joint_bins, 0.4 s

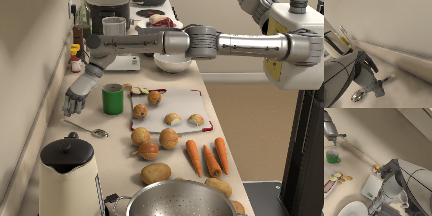R joints 105 67 -58 95 -94 96 -128, 583 -176 361, 0 0 -100, 100 0 0, 104, tips 9 -10 133, 25 112 135, 7 113 135, -11 113 131. L joints 94 34 -103 31 -100 66 -89, 892 280 57, 22 -7 -97, -45 -89 -3, 15, tips 16 -29 122, 18 -73 124, 7 -46 80, -11 -43 71. Torso joints 669. Camera 700 1596 754, -8 -89 -46, -100 7 3

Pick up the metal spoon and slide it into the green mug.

128 128 128 128 128 128 128 255 128 128 128 128 128 128 128 128 128 128 128 128 124 125 128 125 127 125 129 34 128 127 128 128 129 128 128 128 128 128 128 128 128
